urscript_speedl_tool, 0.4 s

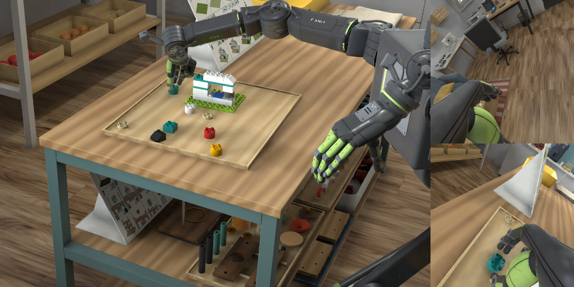R -92 872 1944, -13 99 5, 32 -1 95, 42, tips 15 18 124, 23 75 125, 6 75 126, -10 40 66, -21 39 59. L 268 619 1040, 0 100 0, 98 0 19, 96, tips 15 12 123, 21 -106 124, 4 -106 125, -13 -107 122, -28 -104 102. Base. Camera 912, 2 49 87, 100 -4 0

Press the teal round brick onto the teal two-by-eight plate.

speedl(in_tool([-0.005, -0.001, 0.031, 0.00, 0.00, 0.00]), a=5) # right
rq_move(144) # right
set_thumb([0.000, 0.000, 0.000]) # right
set_index([0.000, 0.000, 0.000]) # right
set_middle([0.000, 0.000, 0.000]) # right
set_ring([0.000, 0.000, 0.000]) # right
set_little([0.000, 0.000, 0.000]) # right
speedl(in_tool([0.000, 0.000, 0.000, 0.00, 0.00, 0.00]), a=5) # left
rq_move(0) # left
set_thumb([0.000, 0.000, 0.000]) # left
set_index([0.000, 0.000, 0.000]) # left
set_middle([0.000, 0.000, 0.000]) # left
set_ring([0.000, 0.000, 0.000]) # left
set_little([0.000, 0.000, 0.000]) # left
set_base([0.000, 0.000, 0.000])
